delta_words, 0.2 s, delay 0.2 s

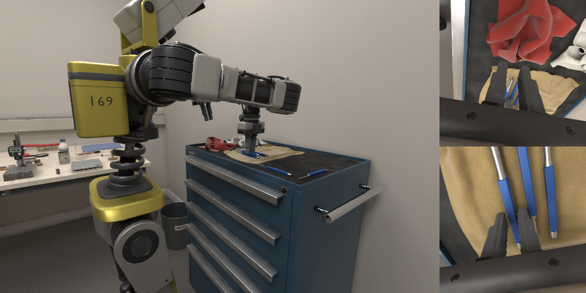R 131 192 861, 0 100 0, 82 0 57, 16. L -54 66 1019, 25 97 -3, 77 -18 62, 16. Base. Camera 614, 0 20 98, 100 0 0

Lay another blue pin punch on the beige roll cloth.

R up 29 L right 0 B500500500
